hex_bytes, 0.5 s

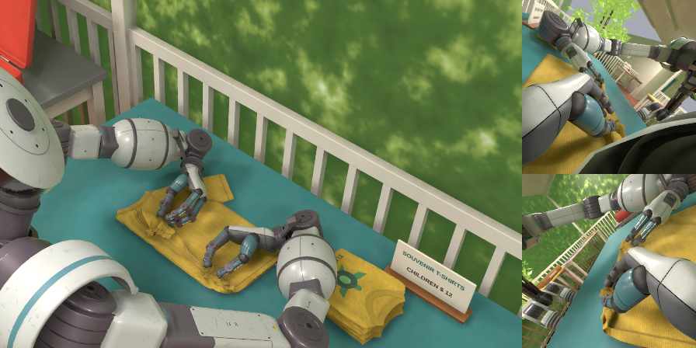R -27 1373 1201, -61 32 -73, -76 1 64, 20, tips 21 38 153, 30 78 155, 6 78 155. L -165 1368 1376, -61 32 -72, -74 9 67, 15, tips 21 -40 153, 30 -75 155, 6 -76 155. Base. Camera 1414, 4 66 75, 100 -6 0

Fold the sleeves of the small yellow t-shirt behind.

7BD7BF74F8086EA80AC7B7FC7D68018018418007FF83980079D80A7047ED6B47BFD527FE81D8028007E08008007E4800800800800
